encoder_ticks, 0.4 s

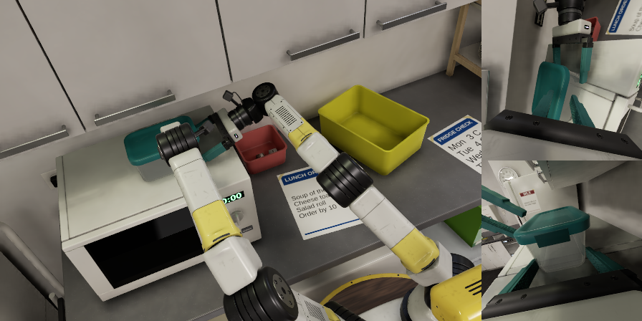R joints -50 49 -57 58 102 85 92, 651 324 318, 0 95 -31, 100 0 0, 110. L joints -62 -20 -58 82 -25 59 87, 572 370 407, 74 0 -67, -67 0 -74, 40. Camera -303 395 1155, 70 -15 -70, -34 -93 -15
1474,2610,1401,2709,3211,3019,3092,110,1342,1815,1387,2987,1762,2723,3033,40

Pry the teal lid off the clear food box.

1473,2619,1408,2692,3214,3005,3102,110,1336,1819,1376,2988,1766,2716,3031,40
